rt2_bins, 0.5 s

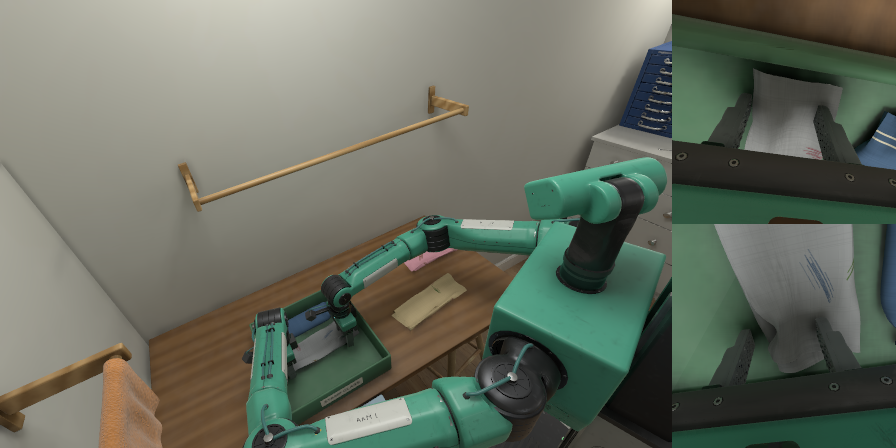R 546 208 804, 0 0 -100, 95 -31 0, 62. L 608 396 804, 1 0 -100, 95 -31 1, 62. Base. Camera 29 605 1730, 61 -52 -60, -71 -69 -13

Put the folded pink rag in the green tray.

0 128 128 141 128 128 128 112 128 128 141 128 128 128 110 128 128 128
